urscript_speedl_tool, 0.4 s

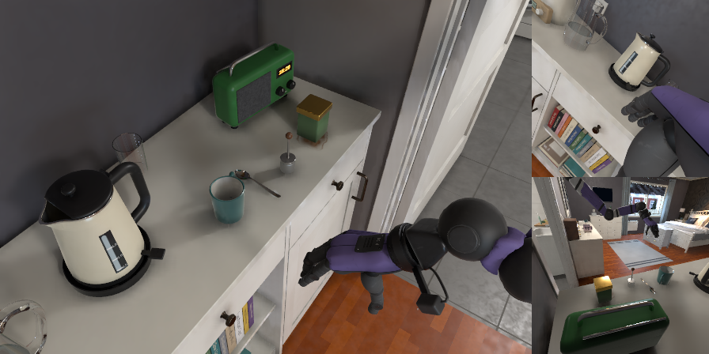R 112 614 334, -12 99 -5, -92 -9 39, 93, tips 15 -10 122, 21 103 119, 4 105 123, -13 105 119, -28 102 98. Base. Camera 800, 0 73 69, 100 0 0

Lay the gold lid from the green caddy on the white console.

speedl(in_tool([-0.036, 0.020, 0.004, -0.19, -0.12, -0.11]), a=5)
rq_move(0)
set_thumb([0.000, 0.000, 0.000])
set_index([0.000, 0.000, 0.000])
set_middle([0.000, 0.000, 0.000])
set_ring([0.000, 0.000, 0.000])
set_little([0.000, 0.000, 0.000])
set_base([0.001, 0.000, 0.000])
